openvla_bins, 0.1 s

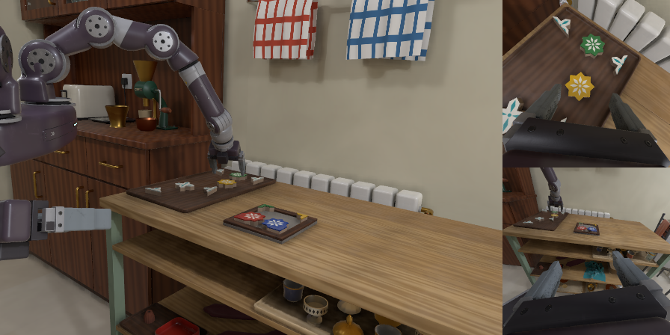R -254 79 556, 55 10 83, 84 -13 -53, 94. L -78 7 1304, 9 67 74, 98 6 -17, 89. Base. Camera 1120, 4 -97 -22

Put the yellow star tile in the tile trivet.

128 128 128 128 128 128 255 126 130 136 128 126 127 242 128 128 128
